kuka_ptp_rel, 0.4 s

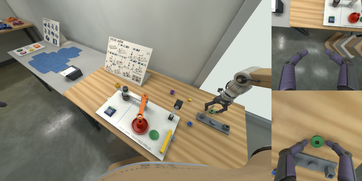R joints 89 69 -128 70 -52 11 -146, 313 -594 835, 0 -1 -100, -46 -89 0, 51, tips 0 -34 146, 0 34 146. L joints 150 61 -118 114 -84 32 -167, 357 356 1189, 23 -19 -95, -64 -77 0, 50, tips 0 34 146, 0 -33 147. Torso joints 563. Base. Head -13 49. Camera 93 -18 1430, 64 -15 -75, -22 -98 0

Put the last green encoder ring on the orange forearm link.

R: PTP_REL {A1 0.39, A2 0.19, A3 0.05, A4 0.22, A5 -0.39, A6 -0.10, A7 -0.10}
R: GRIP(40.4)
R: SET_thumb({thumb_x 0.0, thumb_y 6.9, thumb_z 0.3})
R: SET_index({index_x 0.0, index_y -5.5, index_z -0.3})
L: PTP_REL {A1 0.04, A2 0.05, A3 0.01, A4 0.04, A5 -0.03, A6 0.01, A7 0.00}
L: GRIP(49.9)
